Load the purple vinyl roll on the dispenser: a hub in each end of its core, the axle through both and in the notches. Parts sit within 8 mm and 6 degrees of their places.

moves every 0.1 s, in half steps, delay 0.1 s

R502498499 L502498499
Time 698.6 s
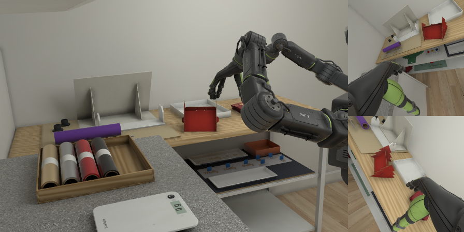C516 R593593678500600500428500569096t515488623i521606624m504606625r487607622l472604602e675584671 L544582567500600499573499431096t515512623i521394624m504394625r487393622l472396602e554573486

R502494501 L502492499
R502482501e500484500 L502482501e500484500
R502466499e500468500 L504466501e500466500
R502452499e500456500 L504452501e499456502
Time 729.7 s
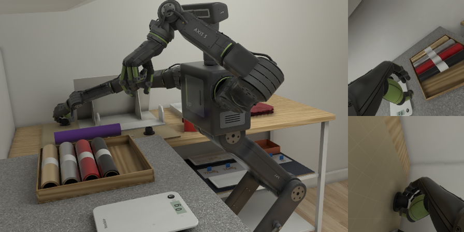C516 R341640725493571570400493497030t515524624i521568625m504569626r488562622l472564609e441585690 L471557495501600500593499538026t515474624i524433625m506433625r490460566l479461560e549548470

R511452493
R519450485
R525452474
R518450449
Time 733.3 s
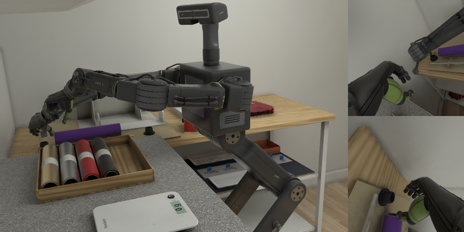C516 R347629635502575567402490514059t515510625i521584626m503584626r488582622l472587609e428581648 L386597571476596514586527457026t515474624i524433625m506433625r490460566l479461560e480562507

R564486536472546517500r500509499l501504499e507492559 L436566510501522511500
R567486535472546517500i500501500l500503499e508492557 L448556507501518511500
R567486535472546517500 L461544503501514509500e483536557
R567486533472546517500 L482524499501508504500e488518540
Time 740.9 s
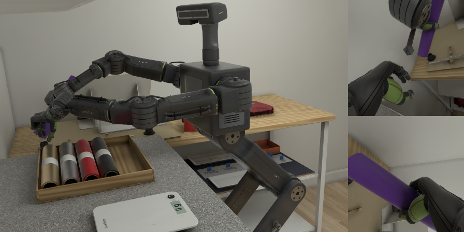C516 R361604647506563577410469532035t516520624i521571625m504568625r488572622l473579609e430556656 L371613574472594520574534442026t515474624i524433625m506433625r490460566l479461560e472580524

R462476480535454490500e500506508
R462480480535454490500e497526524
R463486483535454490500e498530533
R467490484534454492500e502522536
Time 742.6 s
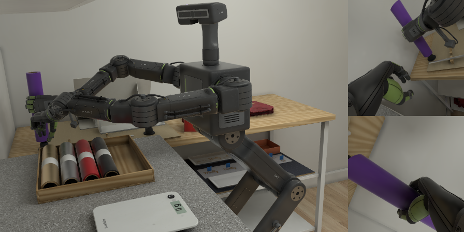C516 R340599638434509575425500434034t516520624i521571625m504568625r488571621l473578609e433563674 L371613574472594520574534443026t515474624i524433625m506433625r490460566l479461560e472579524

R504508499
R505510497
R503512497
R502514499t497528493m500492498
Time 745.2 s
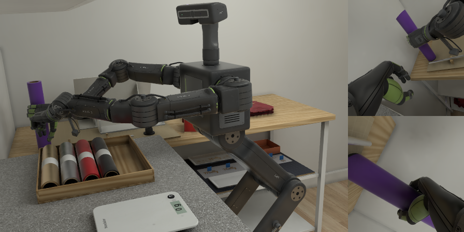C516 R340608639434507575425502434038t515518624i521573625m504569625r488572622l473580609e432568673 L371613574472594520574534443026t515474624i524433625m506433625r490460566l479461560e472579524

R494502513503500503500t500495501i500505501r500506500l500501500e499522504
R494500513505500506500t500498501
R495498511t500501500i500501500
R496498507503500503500t500507500i500494500m500495500r500495500l500498501
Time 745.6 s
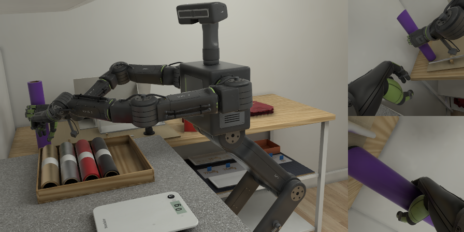C516 R338609642434504575425501434050t515513624i521578626m504578625r488578622l473582609e432571674 L371613574472594520574534443026t515474624i524433625m506433625r490460566l479461560e472579524

R498498506
Ri500495500m500495500r500495500
Rt500499500i500494500m500495500r500495500l500501500
R501498502i500499500m500495500r500495500
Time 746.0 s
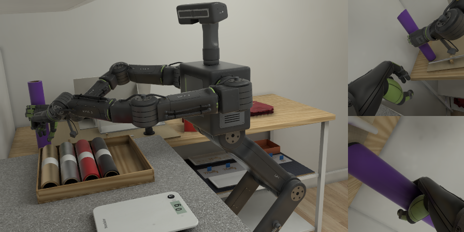C516 R337609643434502575425501434039t515518624i521572626m504573625r488573622l472581609e432572674 L371613574472594520574534443026t515474624i524433625m506433625r490460566l479461560e472579524

Rm500495500r500495500
Rm500495500r500495500
Rm500495500r500495500
Rm500495500r500495500
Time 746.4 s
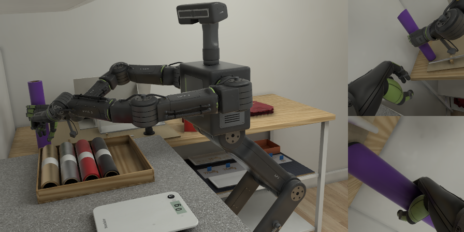C516 R337609644434502575425501434037t515516624i521572626m504566625r488566622l472582609e432572674 L371613574472594520574534443026t515474624i524433625m506433625r490460566l479461560e472579524

Rm500495500r500495500
R505496504498500501500m500495500r500495500 L510480495
R509492513491500501500m500494500r500495500 L521450486499498498500
R511492524482502503500m500494500r500495500 L532426476
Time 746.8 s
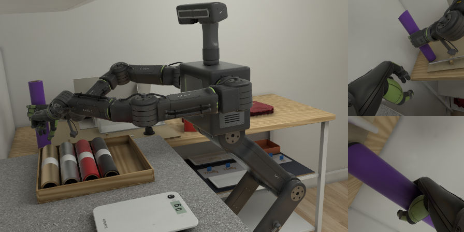C516 R337609644434503575425500434034t515516624i521572626m504559626r488560622l472582609e433572675 L372610574473594520575534443026t515474624i524433625m506433625r490460566l479461560e472578523

R512492535475504505500m500494500r500501500 L542418473497496497500
R514496542469508505500m500494500r500502500 L553432464497494495500
R515500546465512504500t501513498i500494498m501498498r500499499 L562452454496494493500e534460437
R515506548463516503500t502525495i500487497m501497497r500497499l500499500 L570470448497494491500e541462435
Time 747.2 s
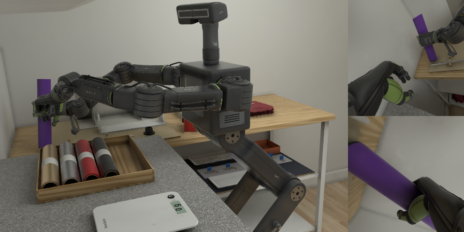C516 R340609653438517576422484440031t515516624i521571626m504553626r488559622l472582609e436572682 L381595567475595517578530445026t515474624i524433625m506433625r490460566l479461560e477568511

R515512548462518501500t502533491i500484496m501495496r500496499 L573482447497494491500
R516518549458520500500t501526492i500488497m500493496r501496499l500498500e514504523 L575490446497492491500
R518524550457522497500t501524493i499491498m500494497r501495498l500498500 L576494444495492490500
R519530548458522493500m500496499l500498500 L575496446495494490500
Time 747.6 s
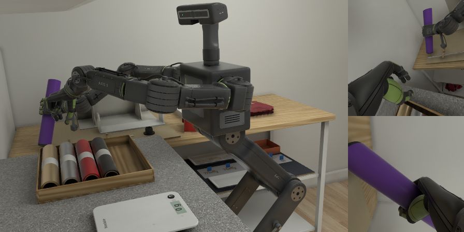C516 R343614665449540576415468459016t516526622i521563623m504550622r488556621l472580609e439574688 L397592555480597512583523449026t515474624i524433625m506433625r490460566l479461560e487561496

R518536545455522490500m500498500r500497499 L575498446495494490500
R516544543451522489500 L575498446497492491500
R517550541452518487500t499523494m500497499r500499500l500498500 L573500445497492491500e556488459
R517550532454514488500 L571502446495494490500
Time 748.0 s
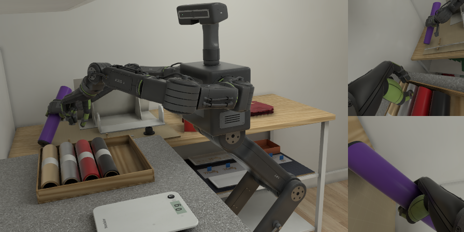C516 R347624675464568564408464487017t517525622i520564623m504550623r488555620l472579609e443576694 L414592543486599508587516453026t515474624i524433625m506433625r490460566l479461560e500559484

R513550525457510489500 L570502450495494490500
R511546520461506492500 L567506451497494491500
R510542516464504495500t498524493i501492498r500498499l500498500 L563510452496494493500
R509534511470502497500 L555516458496496493500
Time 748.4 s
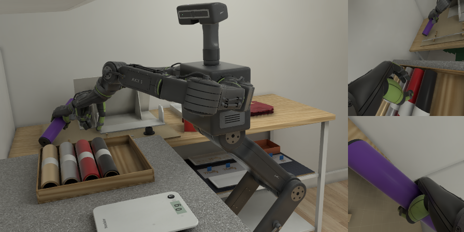C516 R349637681473588540405469506017t517525622i520564623m504550623r488555620l472577609e447578699 L428593532492600504590509457026t515474624i524433625m506433625r490460566l479461560e513558476

R506530508475500499500 L543518467498496493500
R505514504476498503500e509498511 L529514480
R503488497474498504500t497523494l500498500 L513506491
R502464494471500506500
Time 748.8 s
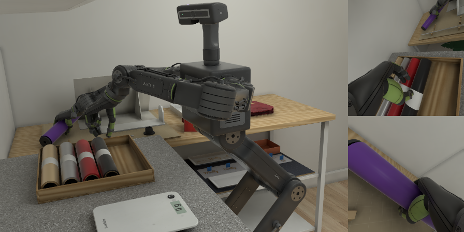C516 R350643682473594521405470513017t516525622i521563623m504550623r488555620l472576609e450580702 L436597526496600502591505459026t515474624i524433625m506433625r490460566l479461560e522561472

R500450494471500506500
R502442492468498509500
R501432490462496514500
R501424490460494521500
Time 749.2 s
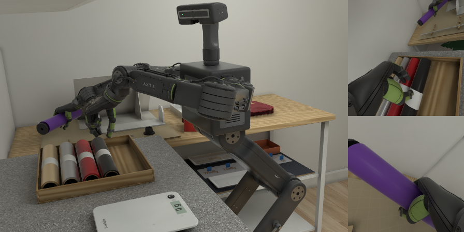C516 R350635680469595502407469519017t515525623i521563623m504550623r488555620l472575609e455578707 L436597526496600502591505459026t515474624i524433625m506433625r490460566l479461560e522561471

R499420489458490529500t500525493i500494499m501498499
R505424476459488531500
R515430452461490532500
R524442428462492530500
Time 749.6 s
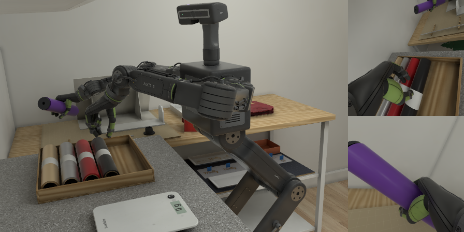C516 R349617674449580468414456525017t515525622i521563623m505551623r488555620l472575609e463577713 L436597526496600502591505459026t515474624i524433625m506433625r490460566l479461560e522561472

R533452414465494525500
R538458409469496520500
R538462409470498516500
R539466407473500513500
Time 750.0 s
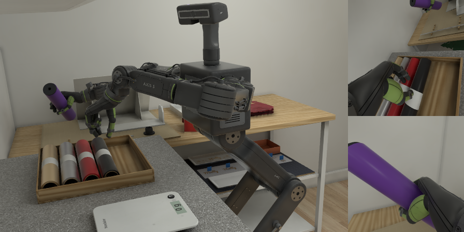C516 R355607654439559448421448534017t515525622i521563623m505551623r488555620l472575609e465579714 L436597526496600502591505459026t515474624i524433625m506433625r490460566l479461560e522561472

R539466407474500509500
R539468405475500507500
R541472406475500505500
R542476404476500503500
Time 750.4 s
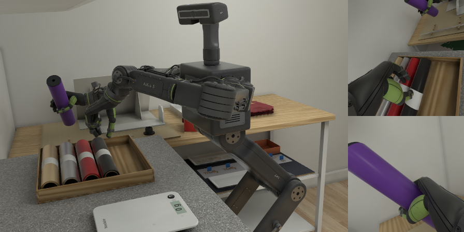C516 R363600633435543438425450544017t515525622i521563623m505551623r488555620l472575609e461582711 L436597526496600502591505459026t515474624i524433625m506433625r490460566l479461560e522561472

R541478406477500501500e456520459
R542480404478500497500t501524493m500498500l501498500
R542478402476500497500
R542480404473500494500
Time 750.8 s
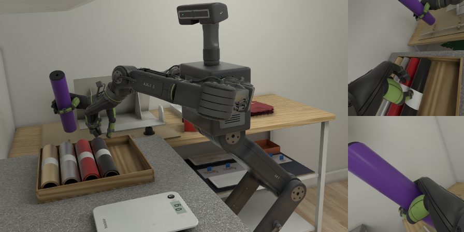C516 R371596612434530431426459553017t515525622i521563623m505551624r488555620l473575609e452587703 L436597526496600502591505459026t515474624i524433625m506433625r490460566l479461560e522561472

R542480404469500493500e451532427
R538484415463500491500e461540428
R531486434455500489500e478556435
R519492460457500489500e496562453
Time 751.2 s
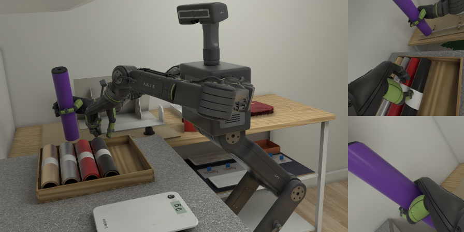C516 R379592592435514425424479562017t515525622i521563623m505552624r488555620l473575609e442596688 L436597526496600502591505459026t515474624i524433625m506433625r490460566l479461560e522560472

R508496486465500491500e508552475
R502498499478500496500e509534490
R501498502490498497500
hold
